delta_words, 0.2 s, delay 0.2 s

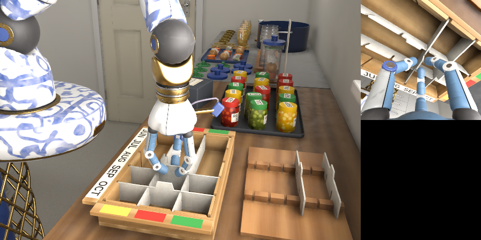R -15 364 622, -1 100 7, -24 6 -97, 19, tips 0 -18 146, 15 9 147, -15 9 146. Base. Camera 427, 0 39 92, 100 0 0

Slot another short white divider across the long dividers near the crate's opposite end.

R right 3 up 28 ccw 2 open 1t500500500i500500500m500500500 B500500500
